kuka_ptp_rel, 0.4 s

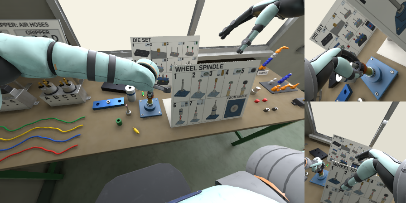R joints 126 119 -76 125 -95 88 -142, 378 -313 385, 12 46 -88, 97 -26 0, 81, tips 13 -10 103, 18 89 104, 3 90 105. L joints 116 25 -93 98 88 -75 110, 469 -115 129, -1 -1 -100, -94 33 1, 24, tips 12 -21 104, 21 -57 105, 5 -58 105. Torso joints 226. Base. Head -15 44. Camera 147 -23 492, 59 -19 -79, -26 -96 4

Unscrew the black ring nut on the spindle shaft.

R: PTP_REL {A1 0.01, A2 -0.41, A3 0.09, A4 0.03, A5 -0.20, A6 0.07, A7 0.38}
L: PTP_REL {A1 5.48, A2 -6.58, A3 -4.00, A4 -5.76, A5 11.86, A6 -10.85, A7 22.25}
L: GRIP(25.9)
L: SET_thumb({thumb_x -5.2, thumb_y 19.5, thumb_z 6.0})
L: SET_index({index_x 1.6, index_y -9.1, index_z 2.0})
L: SET_middle({middle_x 0.3, middle_y -10.5, middle_z 3.1})
